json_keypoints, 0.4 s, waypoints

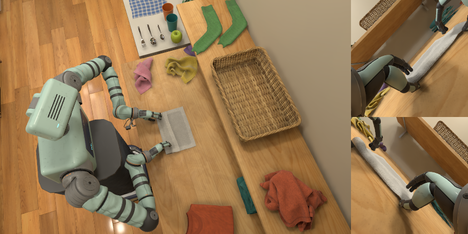R 405 -71 824, 54 14 -83, 81 20 56, 35, tips 13 16 104, 18 64 105, 3 64 105. L 402 101 824, 54 -14 -83, -81 20 -55, 34, tips 13 -17 104, 18 -63 105, 3 -64 105. Base. Camera 399 -444 2130, 8 37 -93, 96 -28 -4
{"right": {"points": [340.2, -87.4, 923.6, 383.3, -76.1, 808.8, 427.2, -65.3, 839.4], "thumb": [12.9, 16.5, 103.9], "index": [17.7, 63.6, 105.3], "middle": [3.5, 63.6, 105.1]}, "left": {"points": [337.9, 117.1, 924.1, 380.4, 106.1, 809.2, 424.0, 95.1, 839.0], "thumb": [13.0, -17.0, 104.3], "index": [18.0, -63.3, 105.2], "middle": [3.5, -63.7, 104.9]}, "base": [0.0, 0.0, 0.000]}

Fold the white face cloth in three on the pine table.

{"right": {"points": [343.8, -86.9, 920.7, 390.4, -74.7, 808.4, 427.3, -65.7, 834.1], "thumb": [13.0, 20.2, 104.0], "index": [17.7, 58.6, 105.3], "middle": [3.5, 58.6, 105.1]}, "left": {"points": [341.2, 117.2, 922.4, 387.3, 105.6, 809.9, 423.9, 96.3, 835.0], "thumb": [13.0, -21.0, 104.3], "index": [18.0, -58.3, 105.2], "middle": [3.5, -59.7, 104.9]}, "base": [0.1, -0.2, 0.000]}
